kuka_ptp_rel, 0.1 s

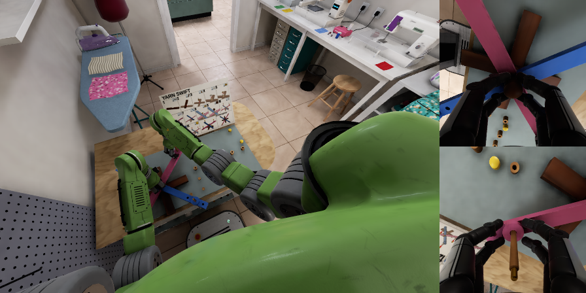R joints -25 18 40 41 138 122 41, 553 20 104, 0 0 -100, -53 85 0, 30, tips 18 -23 146, 18 23 146, -18 24 146, -18 -23 147. L joints -6 -39 74 68 134 129 -21, 407 160 104, 0 -1 -100, 95 32 0, 7, tips 19 12 146, 18 -11 146, -18 -10 145, -18 10 146. Torso joints 693. Base. Camera 95 -28 814, 47 -21 -86, -42 -91 0

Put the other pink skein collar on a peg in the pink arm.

R: GRIP(36.6)
R: SET_middle({middle_x 0.0, middle_y -0.9, middle_z -1.0})
L: GRIP(0.0)
